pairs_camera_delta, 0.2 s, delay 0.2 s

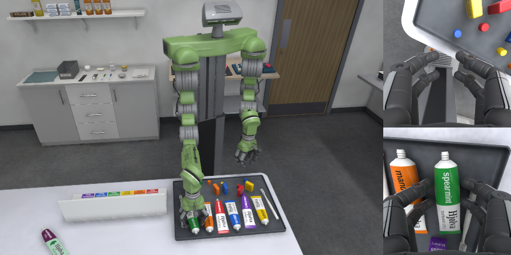R 8 409 1167, 3 88 47, -98 10 -14, 44, tips 19 -30 147, 18 30 146, -18 30 146, -18 -31 146. L 277 176 1377, 2 84 55, -86 29 -42, 25, tips 19 20 146, 18 -20 146, -18 -21 147, -18 20 146. Base. Camera 1005, -1 -84 -55

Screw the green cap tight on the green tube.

R: position x=+0 y=+2 z=+1 grip=-13 thumb thumb_x=+0 thumb_y=+7 thumb_z=+0 index index_x=+0 index_y=-6 index_z=+1 middle middle_x=+0 middle_y=-3 middle_z=+0 ring ring_x=+0 ring_y=+3 ring_z=+0 | L: position x=+0 y=+0 z=+0 grip=+1 thumb thumb_x=+0 thumb_y=+0 thumb_z=+0 index index_x=+0 index_y=+0 index_z=+0 middle middle_x=+0 middle_y=+0 middle_z=-1 ring ring_x=+0 ring_y=+0 ring_z=+0 | base forward=+0 left=+0 turn_left=+0.0
